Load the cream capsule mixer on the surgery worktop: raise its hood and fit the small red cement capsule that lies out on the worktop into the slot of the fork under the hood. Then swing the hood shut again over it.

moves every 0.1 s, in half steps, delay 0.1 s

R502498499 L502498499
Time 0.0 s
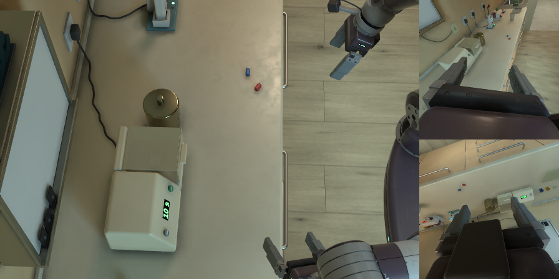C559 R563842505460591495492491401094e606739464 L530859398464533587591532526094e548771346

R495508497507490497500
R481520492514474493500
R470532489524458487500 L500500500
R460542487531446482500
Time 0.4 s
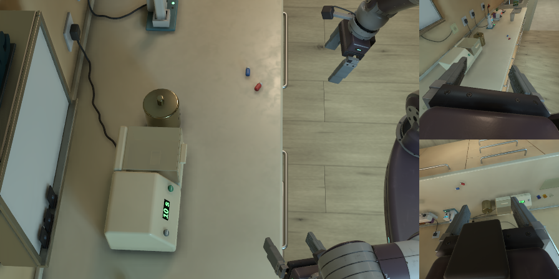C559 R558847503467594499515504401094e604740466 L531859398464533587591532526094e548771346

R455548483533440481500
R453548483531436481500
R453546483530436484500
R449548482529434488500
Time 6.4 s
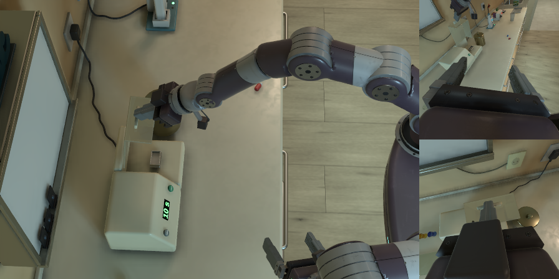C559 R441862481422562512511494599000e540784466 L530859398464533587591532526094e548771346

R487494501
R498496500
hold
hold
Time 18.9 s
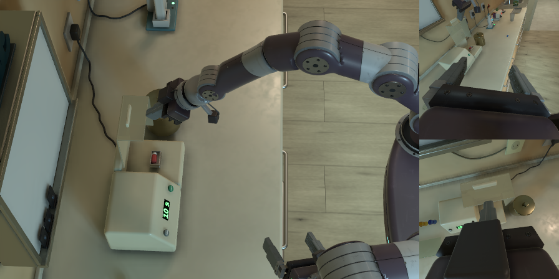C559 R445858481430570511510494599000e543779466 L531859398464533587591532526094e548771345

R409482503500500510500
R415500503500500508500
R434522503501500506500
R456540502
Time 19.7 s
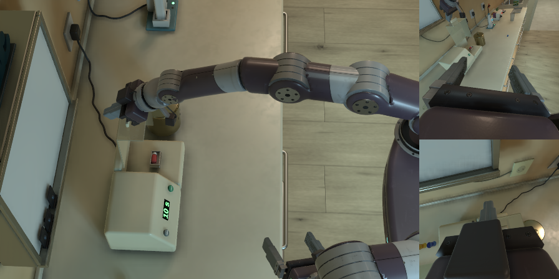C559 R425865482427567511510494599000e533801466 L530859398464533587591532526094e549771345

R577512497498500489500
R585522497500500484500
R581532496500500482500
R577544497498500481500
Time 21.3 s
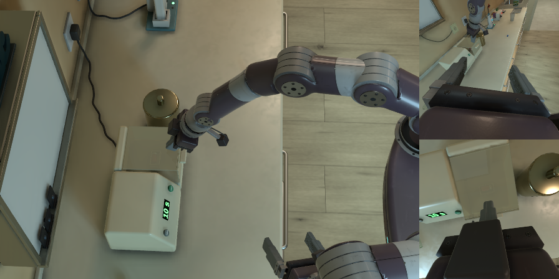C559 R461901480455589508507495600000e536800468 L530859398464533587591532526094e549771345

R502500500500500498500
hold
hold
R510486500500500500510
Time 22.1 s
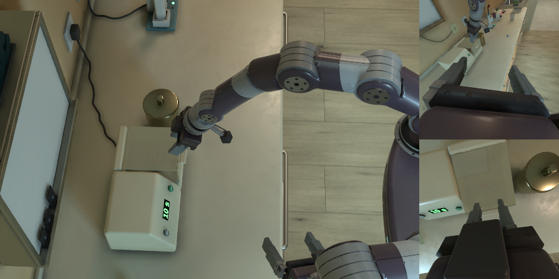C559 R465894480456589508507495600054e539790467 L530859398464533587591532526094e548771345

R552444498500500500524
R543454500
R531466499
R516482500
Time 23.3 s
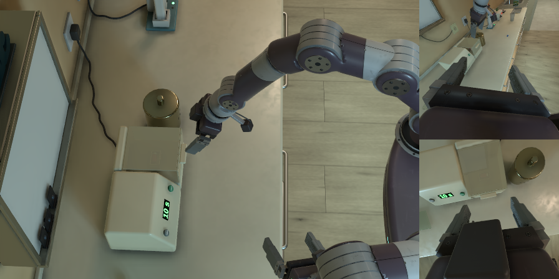C559 R476883479456589508507495600094e546778467 L530859398464533587591532526094e548771345

hold
hold
hold
hold
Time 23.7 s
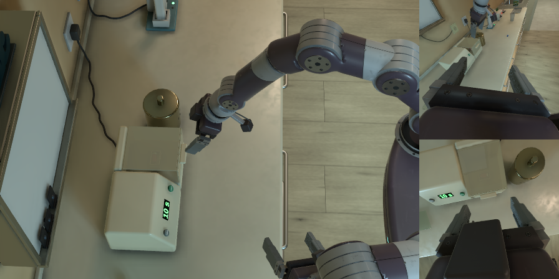C559 R476883479456589508507495600094e546778467 L530859398464533587591532526094e548771345

done
